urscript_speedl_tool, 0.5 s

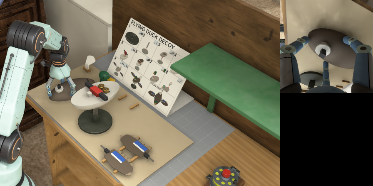R -289 1224 1386, 1 100 1, 83 -1 56, 98, tips 0 -59 149, 50 28 148, -49 26 148. Base. Camera 1268, 4 66 75, 100 -6 0

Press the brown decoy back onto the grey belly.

speedl(in_tool([0.000, 0.000, -0.005, 0.00, 0.00, 0.00]), a=5)
rq_move(126)
set_thumb([0.000, 0.019, -0.005])
set_index([-0.006, -0.009, -0.005])
set_middle([0.007, -0.009, -0.004])
set_base([0.000, 0.000, 0.000])
